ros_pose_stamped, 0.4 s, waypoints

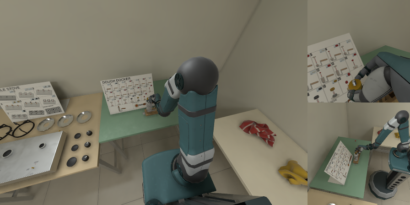R 547 103 186, 52 63 -57, 77 -64 0, 13, tips 14 26 124, 16 65 125, 6 45 63. Base. Head -10 50. Camera 16 159 778, 63 -11 -77, -17 -98 0
pose: {position: {x: 0.5465, y: 0.1032, z: 0.1864}, orientation: {x: -0.803, y: -0.377, z: -0.418, w: 0.197}}
gripper: {position: 0.0135}
thumb: {thumb_x: 0.0142, thumb_y: 0.0262, thumb_z: 0.1241}
index: {index_x: 0.0157, index_y: 0.0645, index_z: 0.1254}
middle: {middle_x: 0.0063, middle_y: 0.0449, middle_z: 0.0627}
base: {forward: 0.0000, left: 0.0000, turn_left: 0.000}
head: {pan: -0.174, tilt: 0.874}

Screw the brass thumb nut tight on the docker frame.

pose: {position: {x: 0.5496, y: 0.1054, z: 0.1882}, orientation: {x: -0.815, y: -0.521, z: -0.216, w: 0.133}}
gripper: {position: 0.0174}
thumb: {thumb_x: 0.0148, thumb_y: 0.0229, thumb_z: 0.1241}
index: {index_x: 0.0160, index_y: 0.0682, index_z: 0.1256}
base: {forward: -0.0001, left: 0.0000, turn_left: 0.000}
